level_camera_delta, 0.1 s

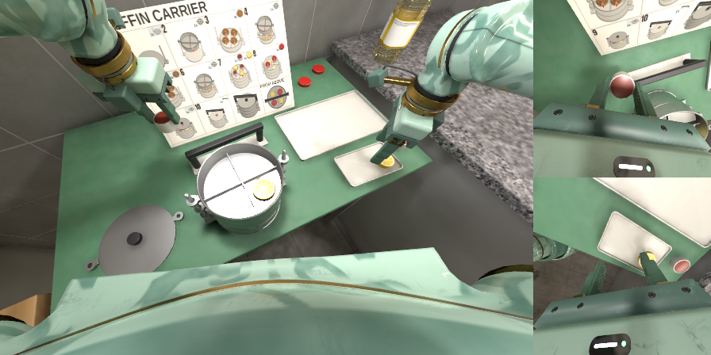R 262 331 250, -1 100 0, 45 1 90, 61. L -220 275 288, 0 98 19, 100 0 -4, 40. Base. Camera 435, 0 89 46, 100 0 0

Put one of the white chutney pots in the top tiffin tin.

R539527516500501499500 L548489482500509500494
